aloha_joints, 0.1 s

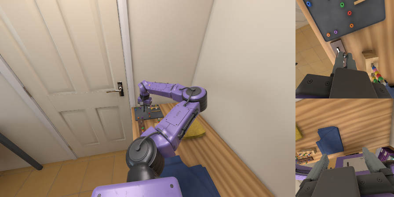R joints 148 2 83 62 88 145 -170, 355 46 496, 0 0 -100, 0 -100 0, 94. L joints 112 29 -92 103 101 -92 -40, 100 682 134, 0 1 -100, 89 -45 0, 12. Torso joints 699. Base. Head 84 33. Camera 59 89 635, 9 83 -55, 99 -10 0
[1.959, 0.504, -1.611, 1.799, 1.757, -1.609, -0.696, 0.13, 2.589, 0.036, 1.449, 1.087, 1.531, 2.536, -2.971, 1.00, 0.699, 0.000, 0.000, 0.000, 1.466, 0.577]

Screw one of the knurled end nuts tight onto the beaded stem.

[1.954, 0.395, -1.631, 2.005, 1.762, -1.604, -0.578, 0.08, 2.588, 0.038, 1.451, 1.090, 1.532, 2.534, -2.968, 1.00, 0.699, 0.000, 0.000, 0.000, 1.465, 0.577]
